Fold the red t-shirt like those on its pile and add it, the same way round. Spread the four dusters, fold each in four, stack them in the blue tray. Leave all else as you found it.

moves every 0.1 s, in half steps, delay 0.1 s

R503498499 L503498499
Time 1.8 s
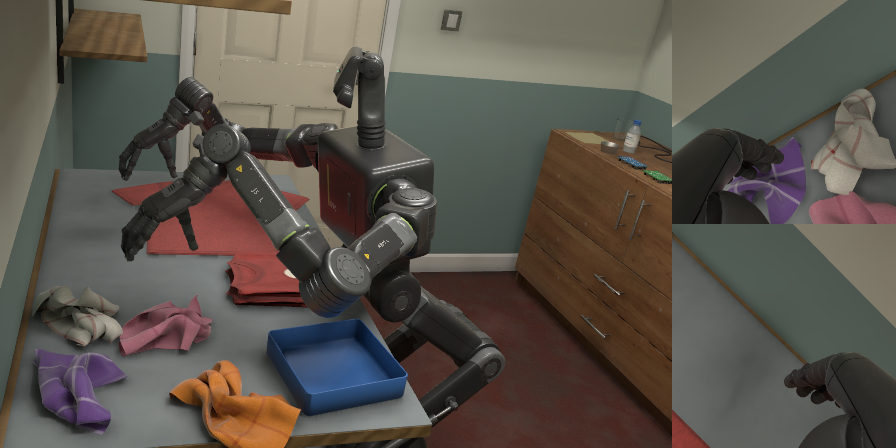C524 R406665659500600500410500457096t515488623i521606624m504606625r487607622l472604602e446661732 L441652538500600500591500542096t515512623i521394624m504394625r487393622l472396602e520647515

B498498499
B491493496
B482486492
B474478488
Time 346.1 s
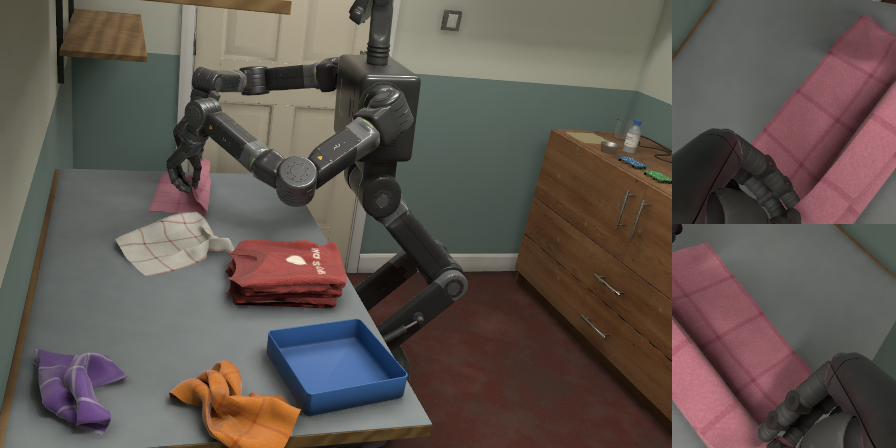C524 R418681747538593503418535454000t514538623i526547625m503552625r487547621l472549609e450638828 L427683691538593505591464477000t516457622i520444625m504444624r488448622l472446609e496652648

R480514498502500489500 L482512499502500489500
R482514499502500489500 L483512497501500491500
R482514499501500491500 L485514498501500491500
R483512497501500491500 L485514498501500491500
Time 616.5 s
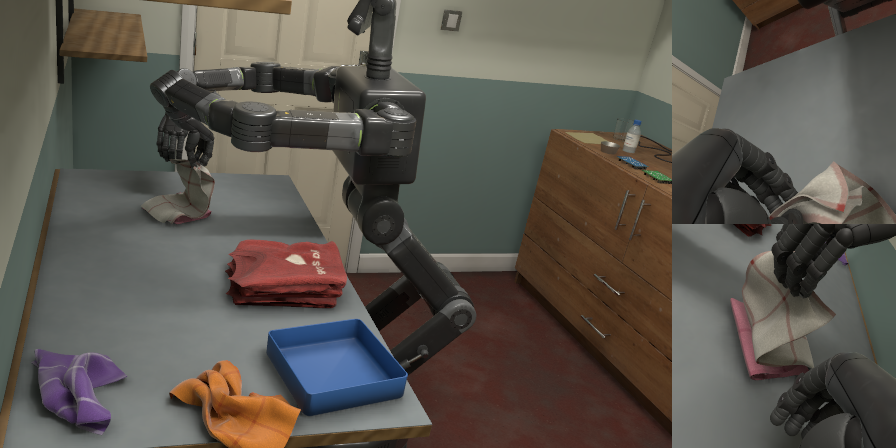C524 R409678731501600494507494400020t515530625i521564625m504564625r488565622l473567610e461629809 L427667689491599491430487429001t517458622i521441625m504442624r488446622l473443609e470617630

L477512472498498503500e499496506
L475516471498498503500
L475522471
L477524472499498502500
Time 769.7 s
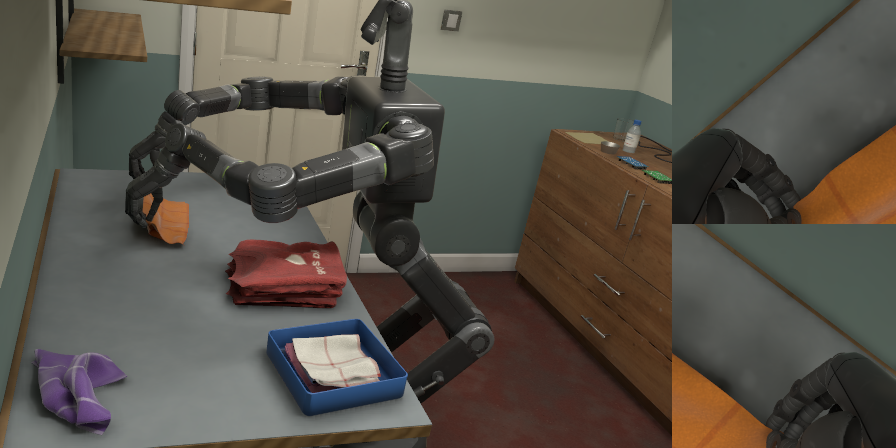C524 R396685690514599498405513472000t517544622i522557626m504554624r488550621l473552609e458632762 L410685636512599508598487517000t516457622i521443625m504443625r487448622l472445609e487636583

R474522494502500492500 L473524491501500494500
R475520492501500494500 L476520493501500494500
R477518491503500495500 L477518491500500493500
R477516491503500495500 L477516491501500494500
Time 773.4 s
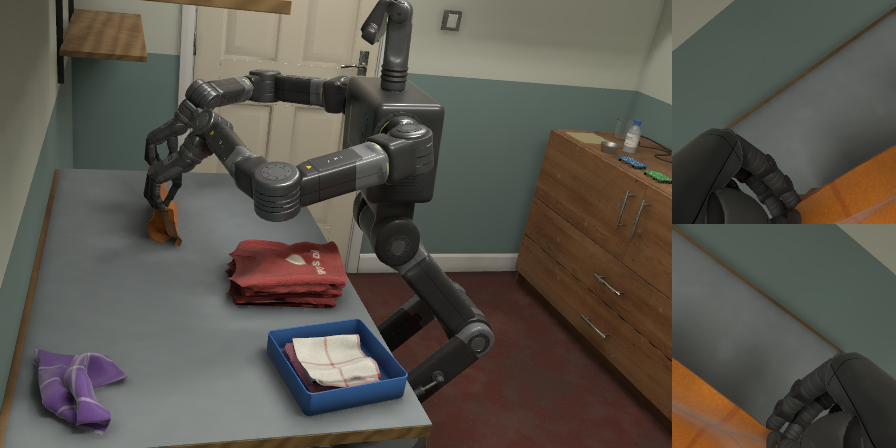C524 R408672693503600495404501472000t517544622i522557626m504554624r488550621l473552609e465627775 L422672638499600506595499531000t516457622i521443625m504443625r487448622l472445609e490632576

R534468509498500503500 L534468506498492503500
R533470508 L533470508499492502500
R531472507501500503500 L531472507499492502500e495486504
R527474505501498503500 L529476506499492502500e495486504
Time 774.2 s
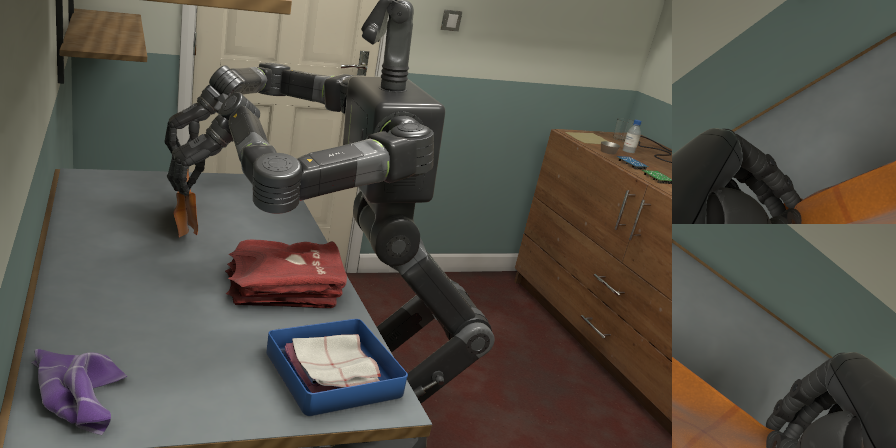C524 R419662696498600494404496472000t517544622i522557626m504554624r488550621l473552609e469623781 L433662641495600504592503540000t516457622i521443625m504443625r487448622l472445609e489628577

hold
hold
hold
hold
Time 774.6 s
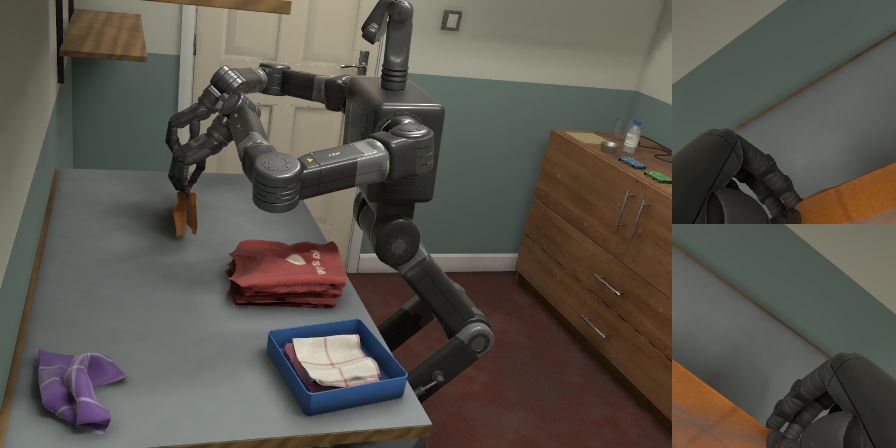C524 R419662696498600494404497472000t517544622i522557626m504554624r488550621l473552609e469623781 L433662641495600504592503540000t516457622i521443625m504443625r487448622l472445609e489628576

L503498499
hold
hold
hold
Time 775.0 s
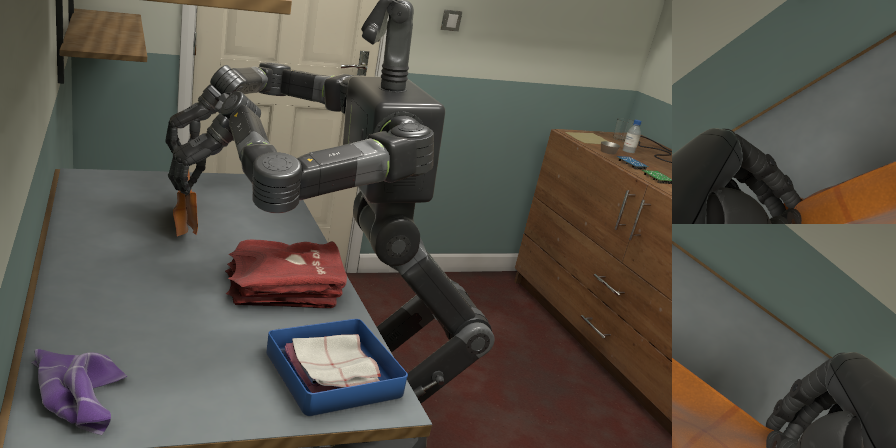C524 R419662696498600494404497471000t517544622i522557626m504554624r488550621l473552609e469623781 L433662641495600504592503540000t516457622i521443625m504443625r487448622l472445609e489628577

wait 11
R507498492 L507498492499502502500
R512498484 L511498486499506502500
R515496479 L513498478500508500500
R516496477 L514498476500510500500
R515496474 L515498474500510500500
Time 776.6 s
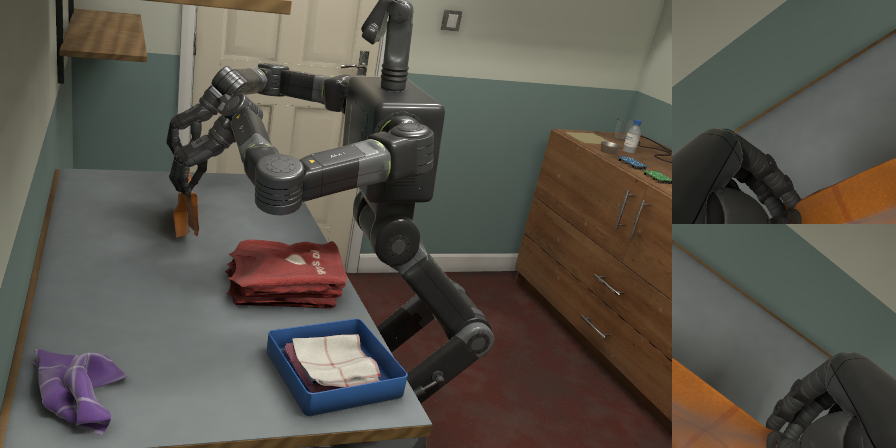C524 R421662693498600494404497472000t517544622i522557626m504554624r488550621l473552609e467624779 L434662638495600504593503536000t516457622i521443625m504443625r487448622l472445609e492629572

R515498474 L515498474500512500500
R515498474 L515500474500512500500
R516498472 L515502474500514500500
R517500471e484496476 L515504471500510500500
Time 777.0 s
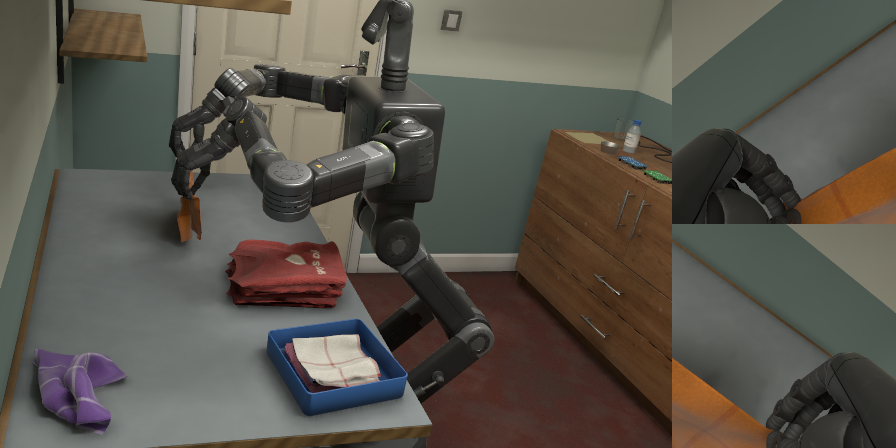C524 R423662688498600494404497472000t517544622i522557626m504554624r488550621l473552609e464625775 L437662633495600504596504528000t516457622i521443625m504443625r487448622l472445609e497629566

R516502470 L515508471502506501500
R511502474 L513516475
R507504483 L507522483500502500500
R500506500 L499522502
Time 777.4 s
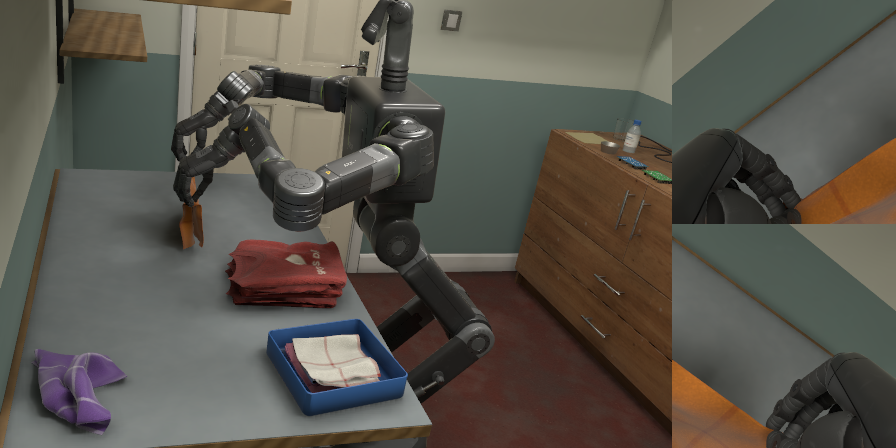C524 R426663683498600494404496472000t517544622i522557626m504554624r488550621l473552609e462624771 L439665628495600505597504524000t516457622i521443625m504443625r487448622l472445609e502631561

R493504517 L492520518
R486504527 L485514529
R485504529 L484508530e476500525
R484504528 L484504528
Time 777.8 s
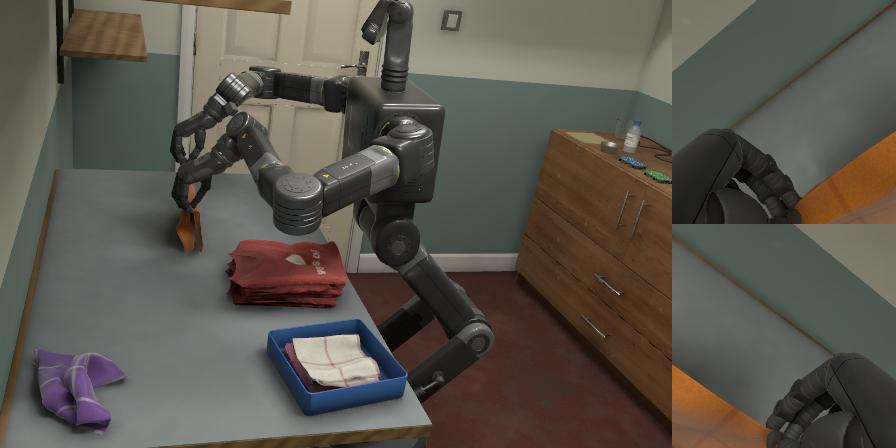C524 R424664685498600494404497472000t517544622i522557626m504554624r488550621l473552609e463625773 L437669630495600504597503524000t516457622i521443625m504443625r487448622l472445609e499633564

R483502525 L483502525
R482504522 L483502520
R483506518 L484504516
R480508514 L483504513
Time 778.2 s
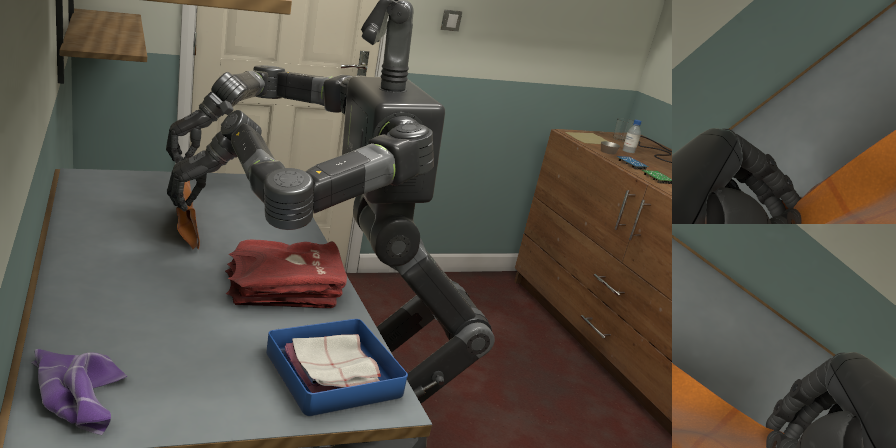C524 R420665690498600494404497471000t517544622i522557626m504554624r488550621l473552609e466625777 L433670636495600504597503524000t516457622i521443625m504443625r487448622l472445609e495633569

R482508510 L482504510
R484508507 L483502509
R485506505 L485502505
R492504502 L492500502
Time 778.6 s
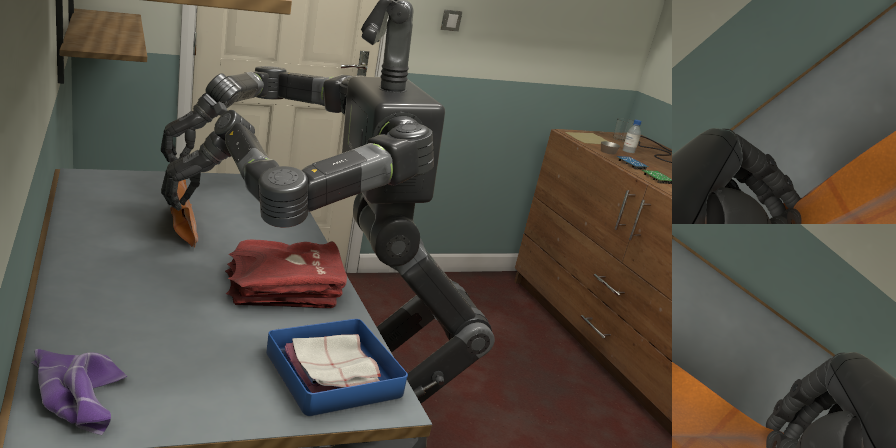C524 R416667693498600494404497471000t517544622i522557626m504554624r488550621l473552609e467626778 L429671638495600504597503524000t516457622i521443625m504443625r487448622l472445609e492633572

hold
hold
hold
hold
hold
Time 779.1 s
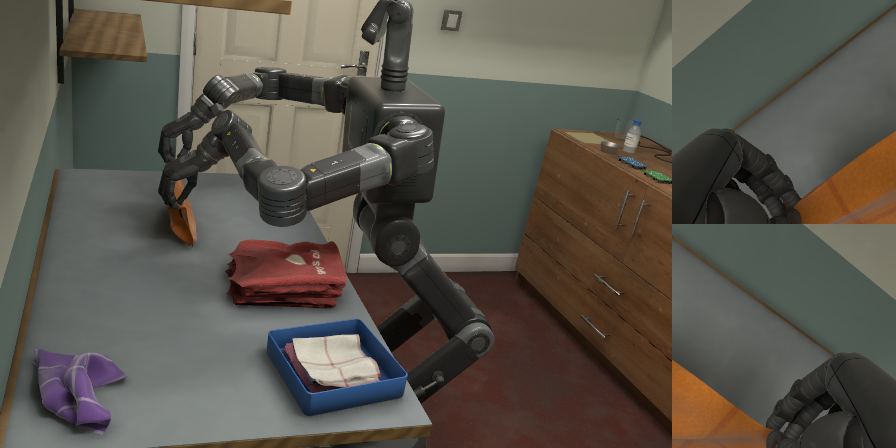C524 R415668693498600494404497471000t517544622i522557626m504554624r488550621l473552609e467626778 L428671639495600504597504524000t516457622i521443625m504443625r487448622l472445609e492634573

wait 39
R494500499501500498500 L495500497
R486506496 L487502495
R480510495501500498500 L481506493501502498500
R480512495501500498500 L478508494502504497500
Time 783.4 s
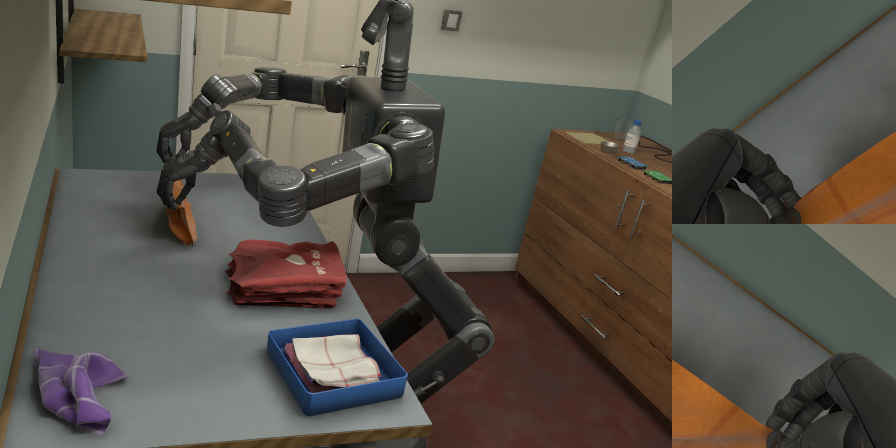C524 R413669693499600494404498471000t517544622i522557626m504554624r488550621l473552609e466627776 L426672638495600504597503524000t516457622i521443625m504443625r487448622l472445609e492634573

R477512496501500498500 L478510494
R475514495501500498500 L476510493501502498500
R474518494501500498500 L475512492499504497500
R474520494502500497500e488500481 L472512493500504496500
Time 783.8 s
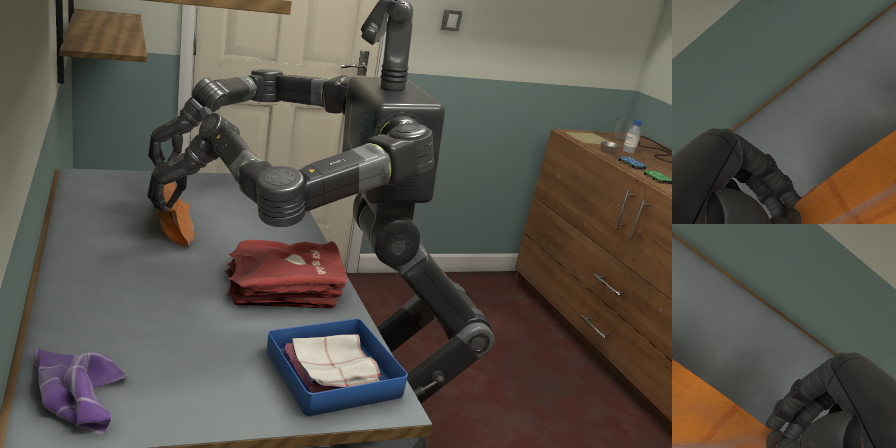C524 R408672692501600495404500471000t517544622i522557626m504554624r488550621l473552609e464628773 L421675637498600505598501522000t516457622i521443625m504443625r487448622l472445609e491634575

R472522493501500494500 L472516493501502494500
R472520493502500492500 L472518493502502492500
R473524491502500492500 L473522491502502492500
R473524491502500492500 L473522491502502492500e489498514
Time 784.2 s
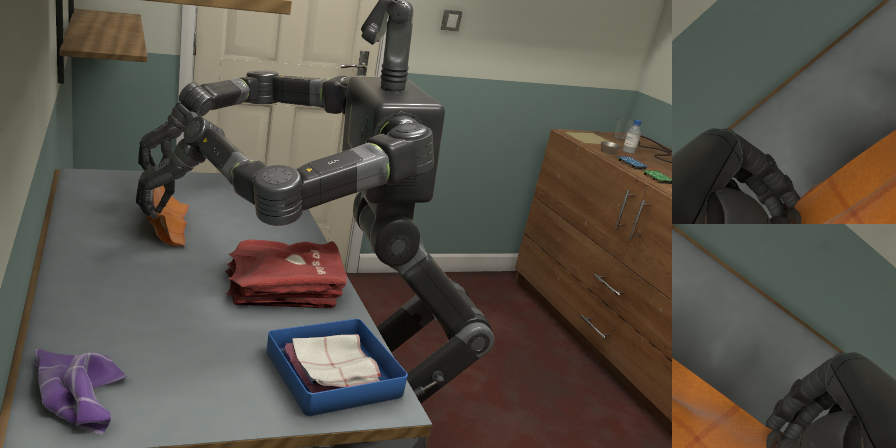C524 R402677691506600496404505471000t517544622i522557626m504554624r488550621l473552609e461629768 L415678636504600506598495519000t516457622i521443625m504443625r487448622l472445609e489635578

R473526491502500492500 L473524491502502492500
R473526491504500493500 L473522491502502492500
R473526491504500493500 L473524491502502492500
R473524491502500492500 L473524491502502492500
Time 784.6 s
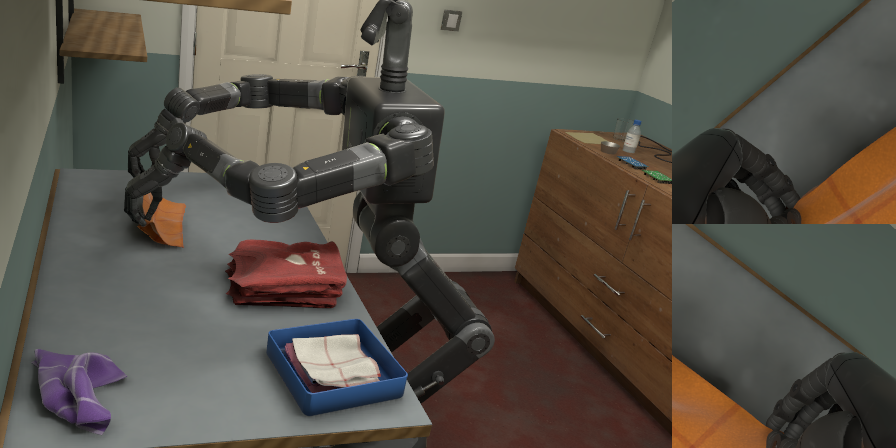C524 R397683690511599498405510471000t517544622i522557626m504554624r488550621l473552609e459630764 L410683635509599507598490518000t516457622i521443625m504443625r487448622l472445609e488635580

R473524491502500492500 L475524492502502492500
R475522492502500492500 L475522492500500493500
R476520493502500492500 L476520493501500494500
R476518493503500495500 L476518493501500494500
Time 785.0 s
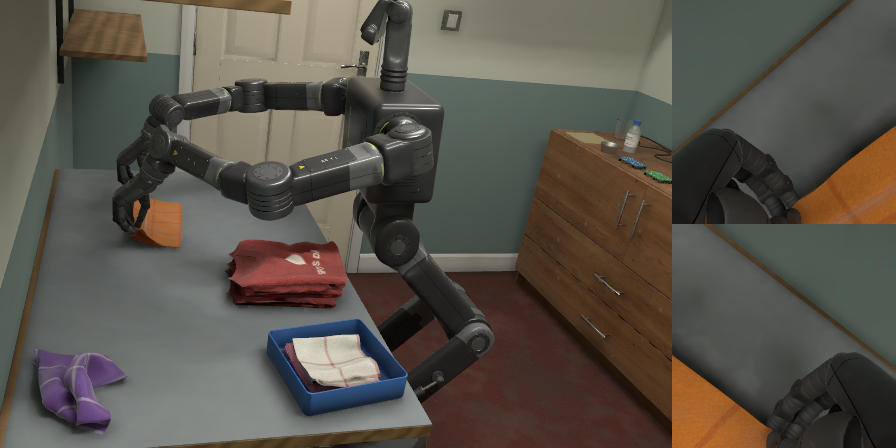C524 R390689688519598500406518471000t517544622i522557626m504554624r488550621l473552609e455633755 L403689633516598508597483517000t516457622i521443625m504443625r487448622l472445609e484637587

R479518492503500495500 L479518492501500494500
R481516493503500495500 L481516493501500494500i499510497
R482514494500502496500 L482514494501500494500
R485510494500500496500 L485512494500500496500
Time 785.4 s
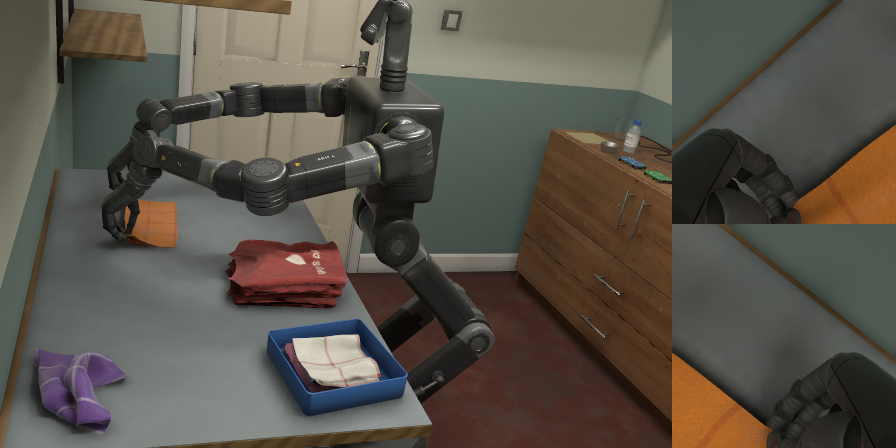C524 R386692687523597502407522472000t517544622i522557626m504554624r488550621l473552609e454634749 L399693632521597509596478516000t516457622i521443625m504443625r487448622l472445609e483637592

R492506498501500498500 L492506498l501501500
hold
hold
hold
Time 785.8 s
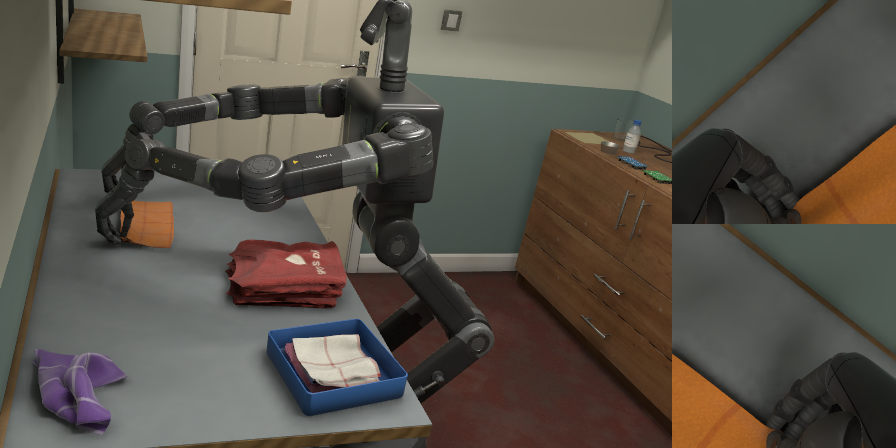C524 R384694687525597502407524472000t517544622i522557626m504554624r488550621l473552609e453634746 L397694632523597509596476516000t516457622i520444625m504443625r487448622l473446609e481637596

hold
hold
Rt500505498i499494497m500502500r499505501l499505501 Lt501495498i500504498m500501499r500495500l499495501
Rt499490501i499505499m500511501r499515501l499513501 Lt500509501i501493499m500492500r500489500l498487501
Rt498479502i499513500m500514501r500518500l499516501 Lt499519502i501486500m500487500r500485500l500486500
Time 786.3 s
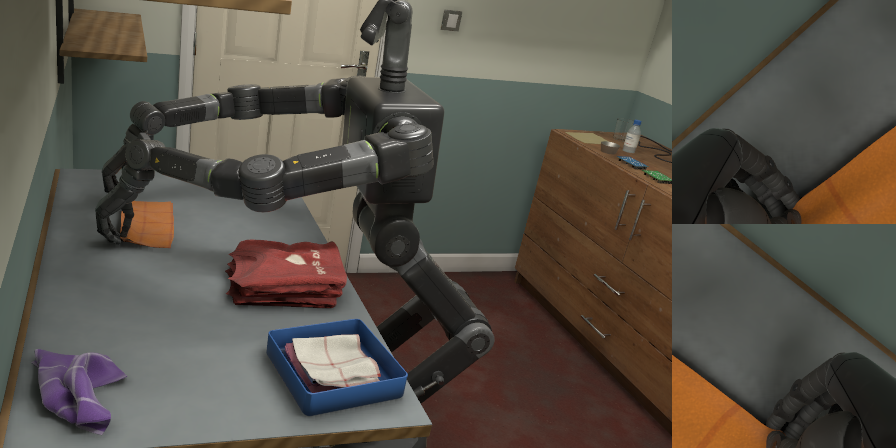C524 R384694687525597502407524472000t516544622i521558625m504557624r487556622l472558610e453634746 L397694632523597509596476516001t516458622i521442625m504441625r487443622l472441610e481637596

Rt499477502i500514500m500515501r501513500l500515500 Lt499522503i500485501m500487501r501490499l501486500
Rt499485501r501509499l500510499 Lt500514502i500490501r500490500
Ri500504500m500504500l501506499 Lt500506500i500497500m500497500r500494500l500494500
Rt500499500r500503500 Lt500502500
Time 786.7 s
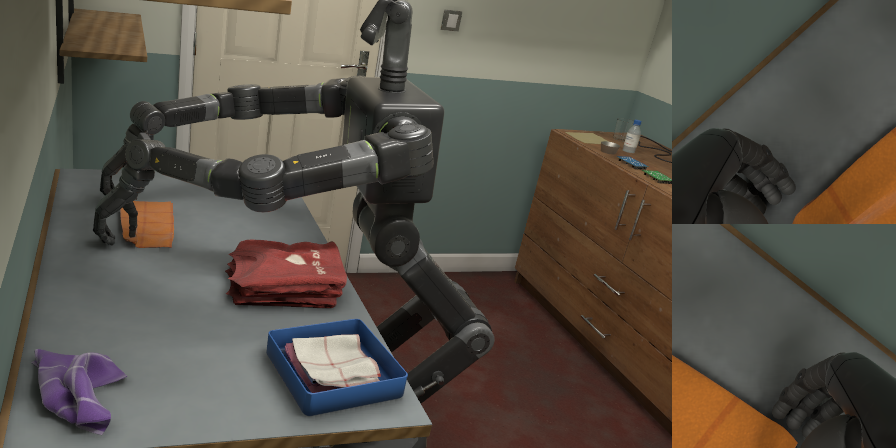C524 R384694687525597502407524472034t515523624i521571625m504571625r488570622l472572609e453634746 L397694632523597509596476516034t515477625i521429626m504429625r488431621l473428610e481637596

hold
Ri500499500
hold
Lt500499500
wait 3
R501494498 L501494498
R499492497 L501492498
R499488497 L499490497
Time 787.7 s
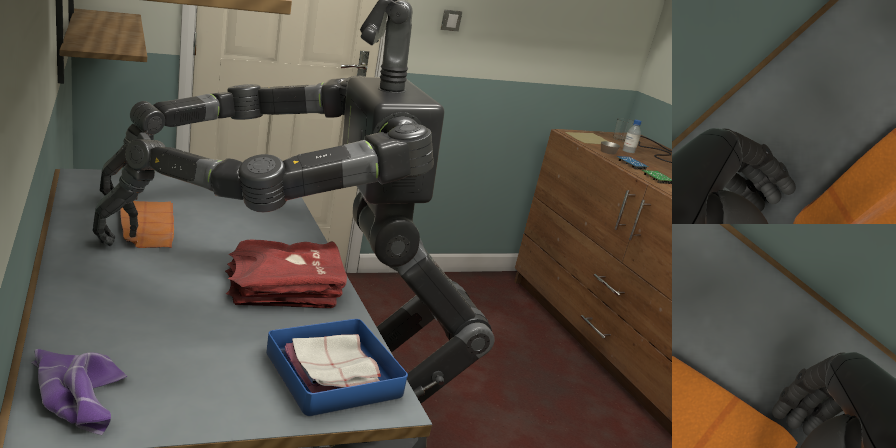C524 R384694687525597502407524472034t515522624i521571625m504571625r488572622l473574609e453634746 L397694631523597509596476516034t515478625i521429625m504428625r487428622l472426610e481637596

R499490497 L499490497
hold
R501496498
hold
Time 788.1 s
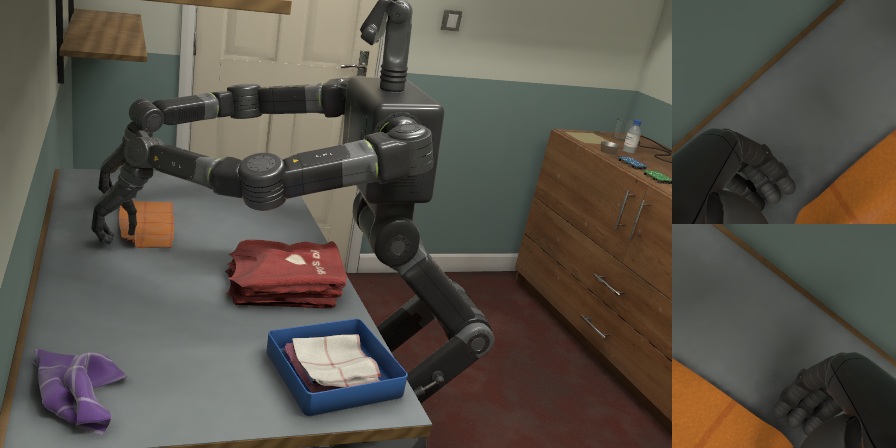C524 R383693687525597502407524472034t515522624i521571625m504571625r488572622l473574609e453634745 L396693631523597509596476516034t515478625i521429625m504428625r487428622l472426610e481636596

hold
hold
R503476499 L503476499t500499500i500501500m500501500r500501500l500501500
R501458498e496476500 L501458498
R503456499499494502500 L501458498501506503500
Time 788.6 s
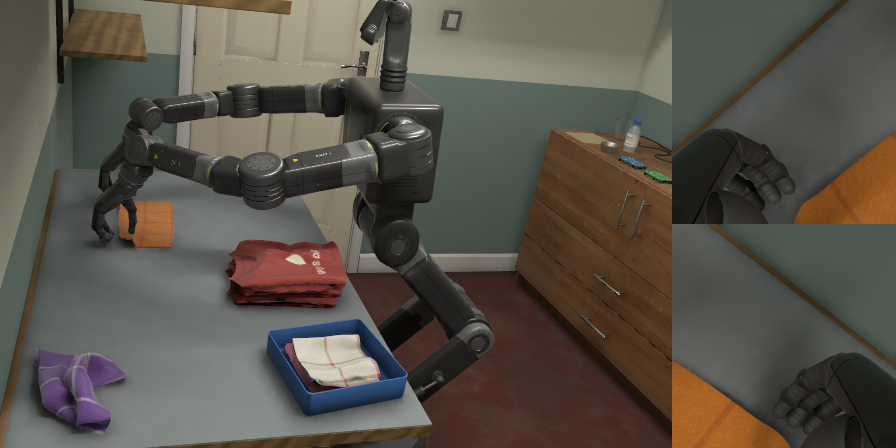C524 R383689686524597502407524472034t515522624i521571625m504571625r488572622l473574609e452631745 L396689631522597509596476516033t515477625i521430625m504429625r487429622l472427610e481634596

R505468503500488504500 L504472500500514504500
R506476506498482508500 L507482500500522507500
R506478510497478510500 L510484499501526510500
R511480516497476510500 L514486496500528512500
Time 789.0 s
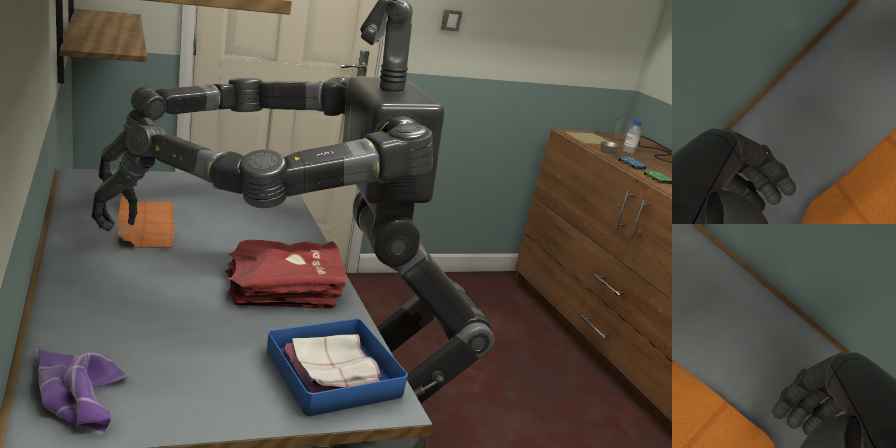C524 R383684688520598503410519461034t515522624i521571625m504571625r488572622l473574609e453630750 L397685631519598506598481503032t515477625i521430625m504429625r487429622l472427610e482634591

R514480520496476511500 L517486499500530512500e516500465
R515482525496474511500 L520488498500532512500
R518484529496472511500 L521488496500532512500
R519488530496472511500 L521492496499534513500
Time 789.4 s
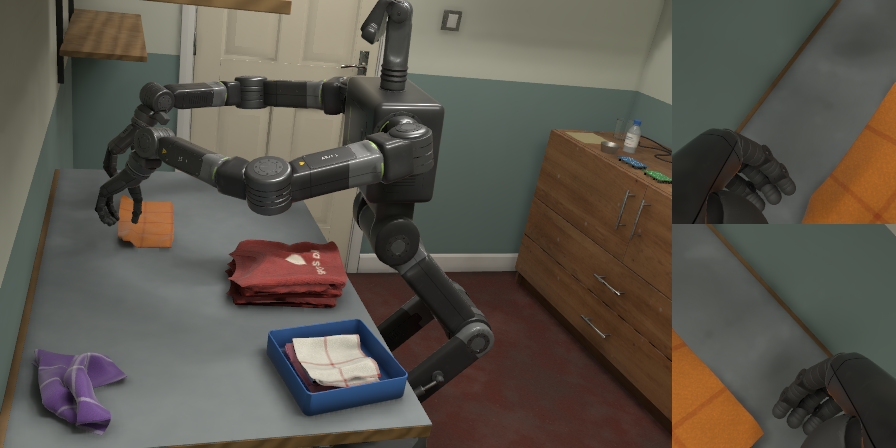C524 R385681692512599503416512447034t515522624i521571625m504571625r488572622l473574609e456630757 L399683631512599503598488484032t515477625i521430625m504429625r487429622l472427610e485634585

R521488531496470511500 L521492496499534513500
R521490531496470511500 L524494495499534513500
R522490529496470511500 L524496495500536512500
R521492524494470510500 L521496496503536511500
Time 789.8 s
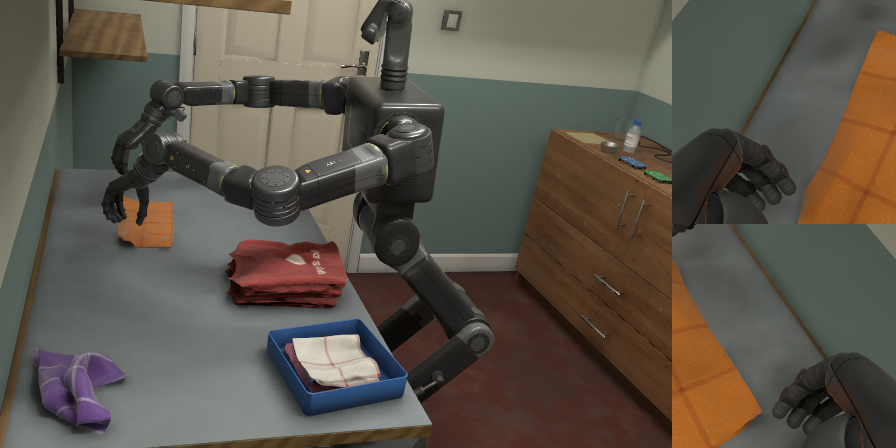C524 R389679699502600502431503428034t515522624i521571625m504571625r488572622l473574609e462631769 L404682630502600500591498458032t515477625i521430625m504429625r487429622l472427610e490637577

R520494521494468506500 L516498496507536509500
R519494518495468501500 L516500496508536507500
R519496518496468500500 L517502494508536507500
R519494518496470502500 L516502496506536506500
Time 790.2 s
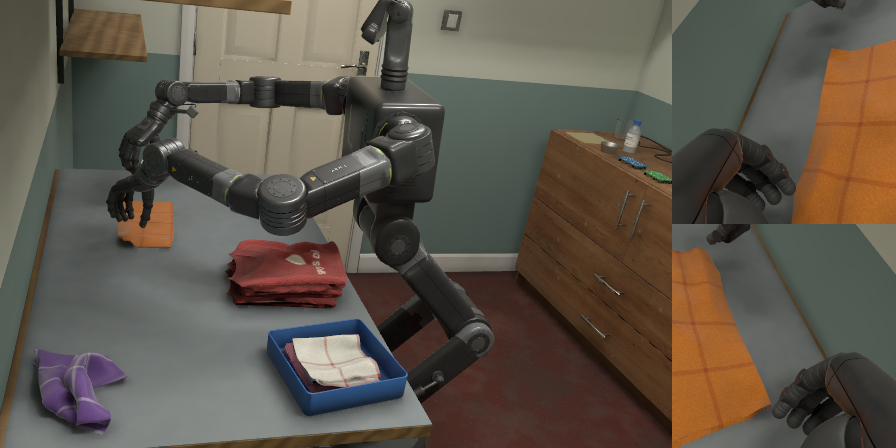C524 R392678702499600498446498416034t515522624i521571625m504571625r488572622l473574609e464632773 L406682630498600504579504439032t515477625i521430625m504429625r487429622l472427610e493639574

R521494519496470502500 L515504495506534506500
R521496519497470501500 L515504495507534504500
R520496517497472501500 L516506496507532504500
R520496514497474501500e503496506 L514506496506532506500
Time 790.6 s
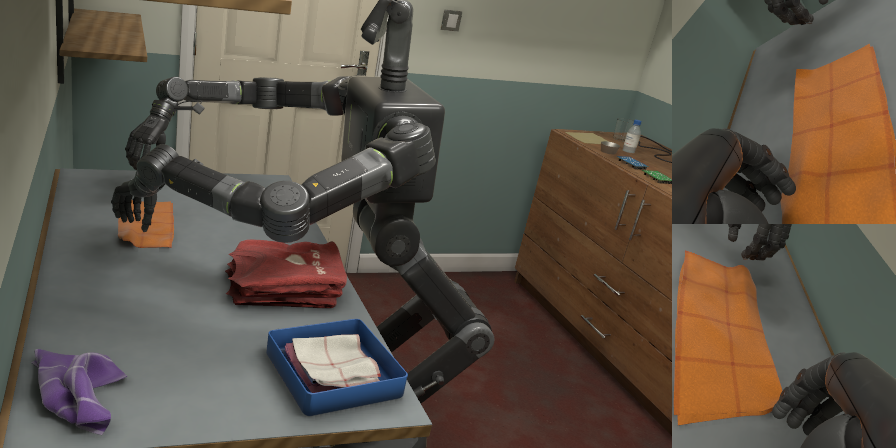C524 R397678707499600495467495406034t515522624i521571625m504571625r488572622l473574609e467634775 L409683629495599510559510420032t515477625i521430625m504429625r487429622l472427610e495643573

R520496514497474501500 L514508496506530506500e497506505
R518496513497476501500 L512508495505528503500
R517496510497478501500 L512508495505526503500
R515498509497480501500 L511508497505522503500
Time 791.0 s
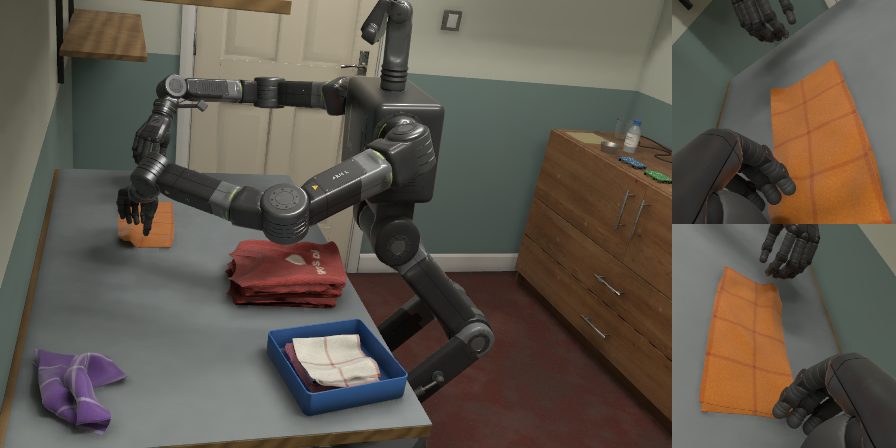C524 R400678709499600493484493402034t515522624i521571625m504571625r488572622l473574609e467633776 L411685629495599514542515410032t515477625i521430625m504429625r487429622l472427610e494644575

R514498508497482501500 L510508499502518504500
L505502499501512503500
R507496500500496500500
hold
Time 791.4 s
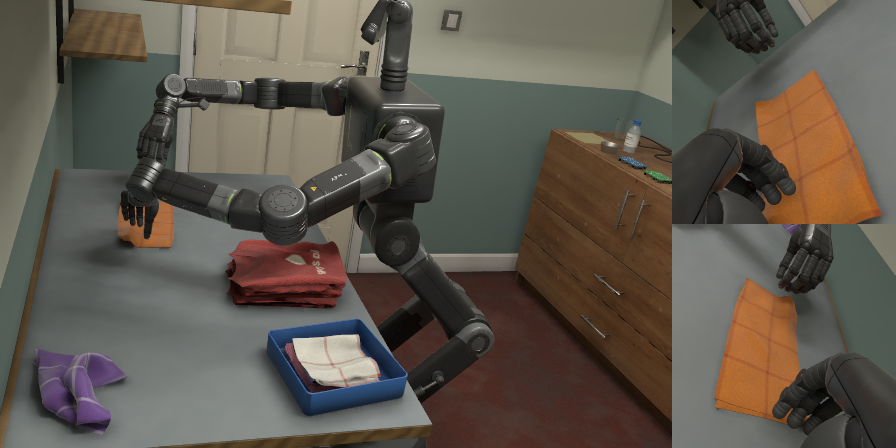C524 R402678711499600491492491401034t515522624i521571625m504571625r488572622l473574609e467634777 L412687629494599516533517407032t515477625i521430625m504429625r487429622l472427610e494645576

hold
hold
L502504501
L502510504
R501498498 L502516504
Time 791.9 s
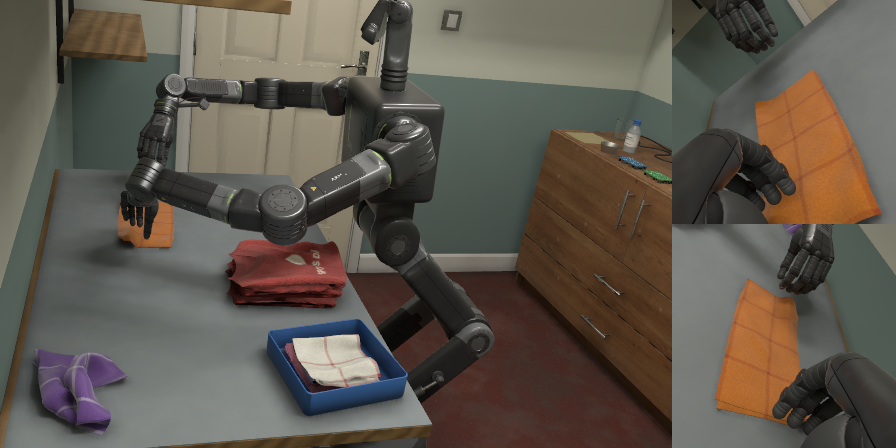C524 R402677711499600492492492401034t515522624i521571625m504571625r488572622l473574609e467634777 L412687629494599516533517407032t515477625i521430625m504429625r487429622l472427610e494645576

L501520503
L502522501502500501500
L502520501
L503516499
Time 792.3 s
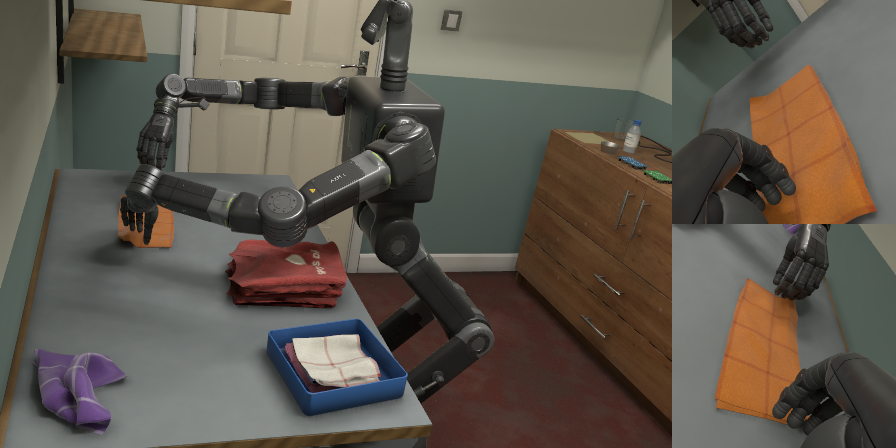C524 R401678711499600492492492401034t515522624i521571625m504571625r488572622l473574609e467634776 L412692629494598517533517407032t515477625i521430625m504429625r487429622l472427610e494648578

L503514499
hold
hold
hold
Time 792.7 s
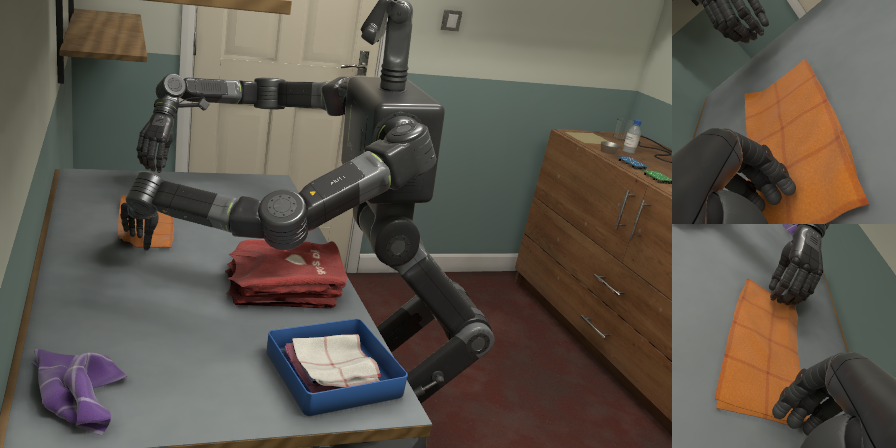C524 R401678710499600492492492401034t515522624i521571625m504571625r488572622l473574609e467634776 L412694630494598517533518407032t515477625i521430625m504429625r487429622l472427610e494649578

hold
L503500499
hold
L503502499
hold
L501502503
L499502506
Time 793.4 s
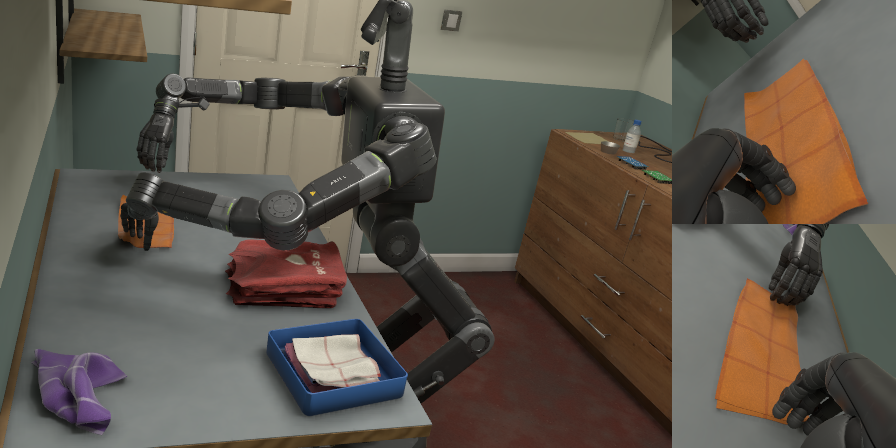C524 R402678711499600492492492401034t515522624i521571625m504571625r488572622l473574609e467634776 L412695630494598517533518407032t515477625i521430625m504429625r487429622l472427610e494649579

L499502509
L501500510
L501500510t499497499
L501500510
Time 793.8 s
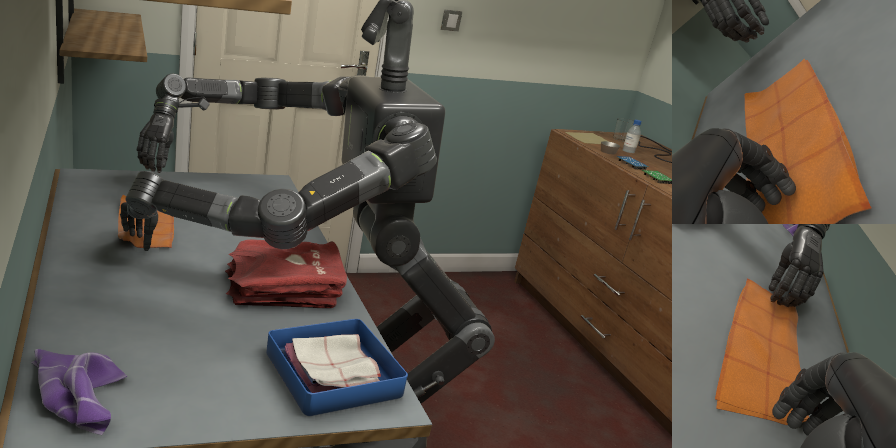C524 R402678710499600492492492401034t515522624i521571625m504571625r488572622l473574609e467634776 L411695631494598516534517407034t515479625i521430625m504429625r487429622l472427610e493649579

L499500509t499497499
L499498509
L500498507
L500498507t500499500
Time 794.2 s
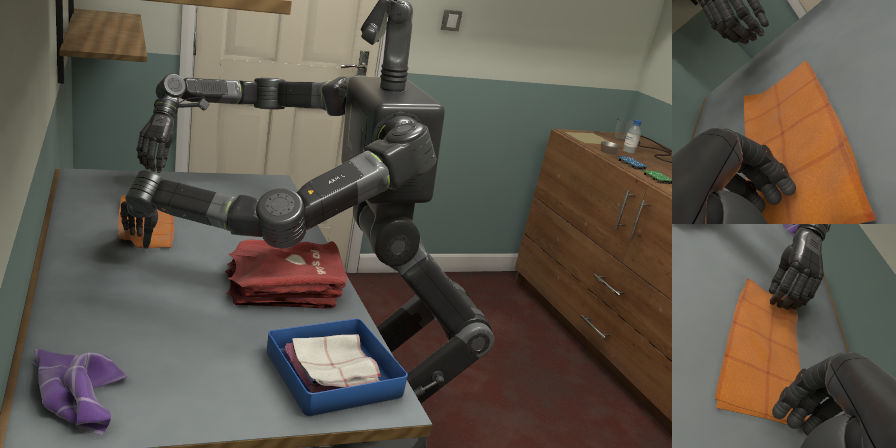C524 R402678710499600492492492401034t515522624i521571625m504571625r488572622l473574609e467634776 L411695633494598517533518407032t514476624i521430625m504429625r487429622l472427610e493649580

L500498507t501501500
L500498507
L500500507
L500500507r500502500l500502500
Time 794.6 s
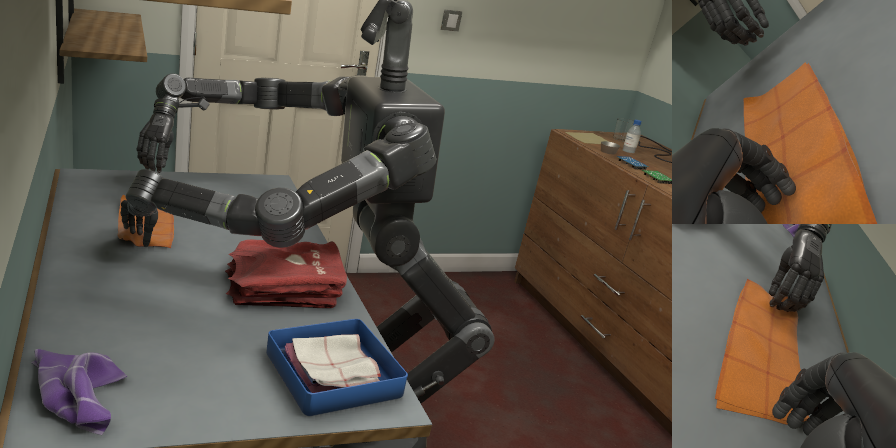C524 R402678710499600492492492401034t515522624i521571625m504571625r488572622l473574609e467634776 L411695635494598517533518407033t515477624i521430625m504429625r487429622l472427610e492649582

L501500505t501494500i500502500m500501500r500505500l500505500
Lt501489498i500505499
Lt501486498i500506499m500503500
Lt501492498r500502500l500503500
